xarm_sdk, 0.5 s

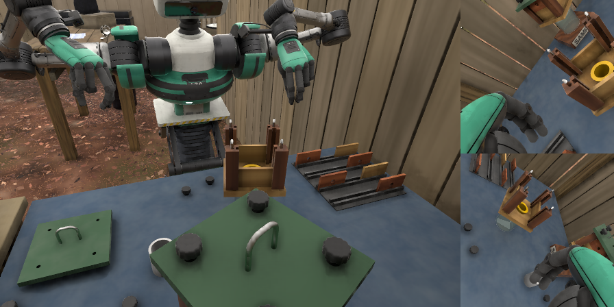R 405 -281 294, 13 -7 -99, 54 84 1, 44, tips 15 17 125, 23 76 126, 7 76 125, -10 40 66, -22 39 60. L 434 196 268, 7 18 -98, -98 17 -4, 24, tips 14 -27 125, 24 -66 126, 7 -67 125, -10 -41 66, -21 -39 59. Base. Camera 1057 -170 513, -82 26 -51, 30 95 0
right.set_servo_cartesian([405.1, -281.5, 294.3, 179.4, 8.2, 147.3])
right.set_gripper_position(391)
right.move_thumb(14.9, 17.0, 124.7)
right.move_index(23.5, 76.2, 125.7)
right.move_middle(6.6, 76.3, 125.3)
right.move_ring(-9.7, 40.3, 66.2)
right.move_little(-21.6, 39.3, 59.5)
left.set_servo_cartesian([434.3, 195.7, 268.2, -177.9, 11.1, -99.6])
left.set_gripper_position(213)
left.move_thumb(14.5, -27.3, 124.7)
left.move_index(23.9, -66.0, 125.7)
left.move_middle(6.7, -66.8, 125.5)
left.move_ring(-9.9, -40.6, 66.1)
left.move_little(-21.2, -39.5, 58.9)
base.move(0.0, 0.0, 0.0)

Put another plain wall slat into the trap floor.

right.set_servo_cartesian([405.1, -281.5, 293.9, 179.5, 8.3, 147.3])
right.set_gripper_position(388)
right.move_index(23.5, 76.3, 125.7)
right.move_ring(-9.8, 40.3, 65.9)
right.move_little(-21.5, 39.0, 59.1)
left.set_servo_cartesian([438.7, 317.5, 250.6, -178.9, 11.7, -95.4])
left.set_gripper_position(212)
left.move_thumb(14.6, -27.2, 124.8)
left.move_middle(6.6, -66.8, 125.4)
left.move_ring(-9.9, -40.6, 66.5)
left.move_little(-21.2, -39.5, 59.9)
base.move(-0.1, 0.0, 0.0)
